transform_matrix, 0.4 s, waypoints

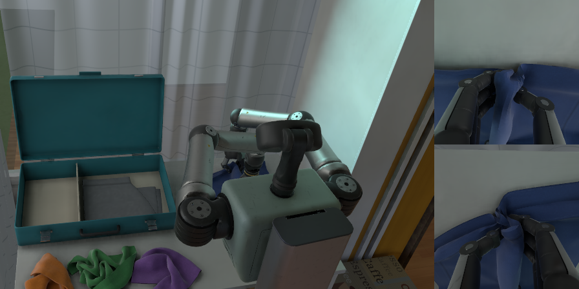R 666 -169 19, 0 -1 -100, 0 -100 1, 5, tips 0 -8 142, 23 11 145, 0 14 145, -23 11 145. L 475 -155 19, 0 -1 -100, 4 100 -1, 5, tips 0 9 141, 23 -10 144, 0 -13 145, -23 -10 145. Base. Camera -734 599 1320, 73 -35 -59, -34 -93 13
right matrix: 1.000 0.001 -0.004 0.666 0.001 -1.000 -0.011 -0.169 -0.004 0.011 -1.000 0.019; gripper: 0.005; thumb: 0.000 -0.008 0.142; index: 0.023 0.011 0.145; middle: 0.000 0.014 0.145; ring: -0.023 0.011 0.145
left matrix: -0.999 0.045 0.001 0.475 0.045 0.999 -0.014 -0.155 -0.002 -0.014 -1.000 0.019; gripper: 0.005; thumb: 0.000 0.009 0.141; index: 0.023 -0.010 0.144; middle: 0.000 -0.013 0.145; ring: -0.023 -0.010 0.145
base: 0.000 0.000 0.000

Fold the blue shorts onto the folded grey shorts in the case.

right matrix: 1.000 0.002 -0.005 0.666 0.002 -1.000 -0.008 -0.169 -0.005 0.008 -1.000 0.019; gripper: 0.000; thumb: 0.000 0.011 0.131; index: 0.023 0.000 0.141; middle: 0.000 0.001 0.141; ring: -0.023 0.000 0.141
left matrix: -0.999 0.044 -0.004 0.474 0.044 0.999 -0.010 -0.155 0.003 -0.010 -1.000 0.018; gripper: 0.000; thumb: 0.000 -0.010 0.131; index: 0.023 -0.002 0.140; middle: 0.000 -0.001 0.141; ring: -0.023 -0.002 0.141
